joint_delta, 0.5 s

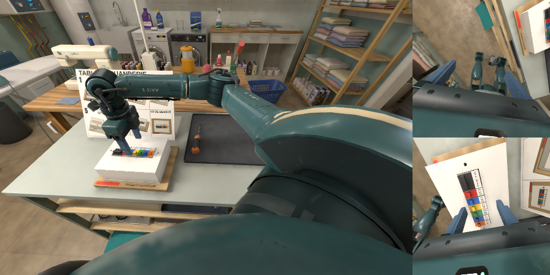R joints 82 29 -79 87 -97 96 16, 511 -125 124, 0 1 -100, 65 -76 0, 66. L joints 119 45 -83 115 -59 105 -105, 341 161 326, 0 0 -100, 0 -100 0, 110. Torso joints 358. Base. Head -45 44. Camera 87 -58 489, 51 -51 -70, -71 -71 0

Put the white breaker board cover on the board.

R477496488514484479518500 L500499500499500500500500 B500500500
